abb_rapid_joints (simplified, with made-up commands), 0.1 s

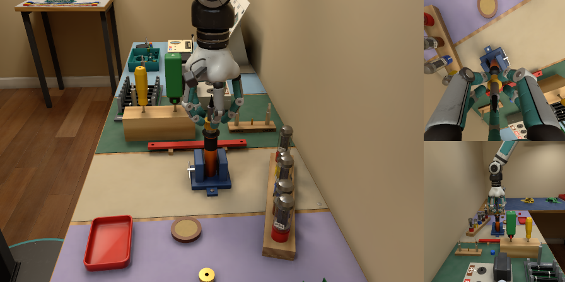R joints 17 50 96 0 34 -109, 591 -164 167, 0 0 -100, -2 100 0, 34, tips 0 -25 147, 24 -8 146, 15 20 147, -15 20 147, -24 -8 146. Torso joints 869. Base. Camera 450 -775 506, 19 82 -54, 98 -22 2
MoveAbsJ [17.3,50.0,96.1,-0.1,33.7,-108.5], v10, fine, tool0;
g_MoveTo 34.3;
Set_thumb [0.0,-24.9,146.6];
Set_index [23.6,-8.4,146.1];
Set_middle [15.4,20.4,146.8];
Set_ring [-14.7,20.2,147.0];
Set_little [-24.1,-7.6,146.4];
Set_torso [869.2];
Set_base [0.0,0.0,0.0];

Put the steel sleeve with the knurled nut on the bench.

MoveAbsJ [17.2,49.5,96.2,-0.1,34.2,-82.5], v30, fine, tool0;
g_MoveTo 34.0;
Set_thumb [0.0,-25.1,146.7];
Set_index [23.1,-8.2,146.5];
Set_middle [15.8,19.8,146.0];
Set_ring [-15.0,20.4,147.1];
Set_little [-24.4,-7.7,146.5];
